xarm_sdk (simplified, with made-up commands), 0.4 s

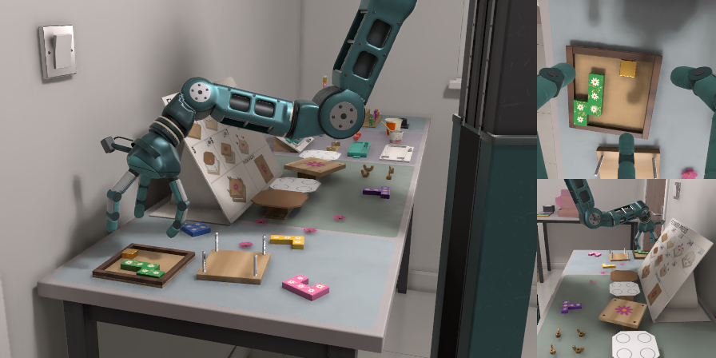R 554 120 75, 21 6 -97, -66 -73 -19, 101, tips 0 -64 153, 49 28 153, -48 28 153. Base. Camera 342 1133 449, -1 -96 -28, -100 1 1
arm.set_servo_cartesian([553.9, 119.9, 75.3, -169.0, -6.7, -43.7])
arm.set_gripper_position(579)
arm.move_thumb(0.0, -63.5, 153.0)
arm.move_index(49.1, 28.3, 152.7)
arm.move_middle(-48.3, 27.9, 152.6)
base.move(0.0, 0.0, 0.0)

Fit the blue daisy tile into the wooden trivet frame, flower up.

arm.set_servo_cartesian([541.8, 98.8, 74.6, -167.1, -8.6, -43.0])
arm.set_gripper_position(399)
arm.move_thumb(0.0, -49.4, 153.0)
arm.move_index(33.1, 18.9, 152.7)
arm.move_middle(-32.8, 18.9, 152.6)
